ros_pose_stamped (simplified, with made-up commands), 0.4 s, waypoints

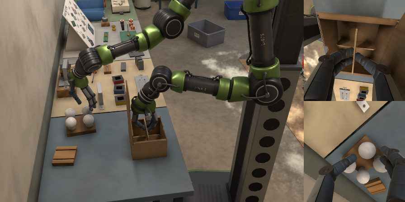R 670 17 914, 5 -1 -100, -92 40 -5, 50, tips 0 -3 143, 12 64 147, -12 64 147. L 376 180 919, -6 -13 -99, 98 18 -8, 0, tips 0 8 145, 12 -8 146, -12 -8 146. Base. Camera 304 1170 1734, 4 -82 -57, -100 -5 -1
right_pose: {position: {x: 0.6696, y: 0.0172, z: 0.9142}, orientation: {x: -0.549, y: 0.836, z: -0.016, w: 0.019}}
right_gripper: {position: 0.0503}
right_thumb: {thumb_x: 0.0000, thumb_y: -0.0033, thumb_z: 0.1427}
right_index: {index_x: 0.0115, index_y: 0.0641, index_z: 0.1468}
right_middle: {middle_x: -0.0115, middle_y: 0.0642, middle_z: 0.1468}
left_pose: {position: {x: 0.3759, y: 0.1804, z: 0.9191}, orientation: {x: 0.636, y: 0.769, z: -0.069, w: 0.019}}
left_gripper: {position: 0.0000}
left_thumb: {thumb_x: 0.0000, thumb_y: 0.0076, thumb_z: 0.1451}
left_index: {index_x: 0.0115, index_y: -0.0078, index_z: 0.1465}
left_middle: {middle_x: -0.0115, middle_y: -0.0077, middle_z: 0.1464}
base: {forward: 0.0000, left: 0.0000, turn_left: 0.000}

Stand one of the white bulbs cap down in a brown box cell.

right_pose: {position: {x: 0.6702, y: 0.0168, z: 0.9011}, orientation: {x: -0.549, y: 0.836, z: -0.016, w: 0.019}}
right_gripper: {position: 0.0502}
right_thumb: {thumb_x: 0.0000, thumb_y: -0.0036, thumb_z: 0.1427}
right_index: {index_x: 0.0115, index_y: 0.0643, index_z: 0.1468}
right_middle: {middle_x: -0.0115, middle_y: 0.0643, middle_z: 0.1468}
left_pose: {position: {x: 0.3757, y: 0.1802, z: 0.9084}, orientation: {x: 0.636, y: 0.769, z: -0.069, w: 0.019}}
left_thumb: {thumb_x: 0.0000, thumb_y: -0.0002, thumb_z: 0.1415}
left_index: {index_x: 0.0115, index_y: -0.0001, index_z: 0.1435}
left_middle: {middle_x: -0.0115, middle_y: 0.0000, middle_z: 0.1434}
